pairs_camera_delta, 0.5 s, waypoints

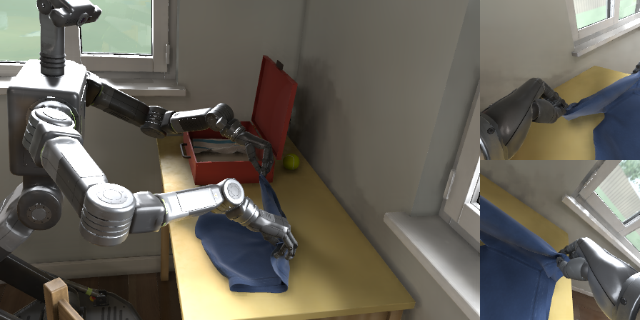R 96 235 1221, 15 89 43, 99 -16 -1, 0, tips 22 63 116, 20 86 129, 4 43 124, -13 69 122, -27 71 110. L 72 38 1468, 19 98 2, -97 18 14, 0, tips 15 -44 124, 24 -48 125, 5 -49 127, -13 -47 122, -28 -49 109. Base. Camera 818, 8 -90 -43

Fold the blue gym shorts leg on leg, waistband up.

R: position x=-19 y=+5 z=-1 rotation rx=+0.4 ry=+0.9 rz=-4.5 thumb thumb_x=-3 thumb_y=+2 thumb_z=-1 index index_x=+0 index_y=+2 index_z=-1 middle middle_x=+0 middle_y=-3 middle_z=-2 ring ring_x=+0 ring_y=+0 ring_z=+0 little little_x=+0 little_y=+0 little_z=+0 | L: position x=-47 y=+7 z=-8 rotation rx=+1.0 ry=-0.6 rz=-3.9 thumb thumb_x=+3 thumb_y=-24 thumb_z=-11 index index_x=-5 index_y=+15 index_z=-7 middle middle_x=+0 middle_y=+9 middle_z=-5 ring ring_x=+0 ring_y=-1 ring_z=+0 little little_x=+0 little_y=+0 little_z=+0
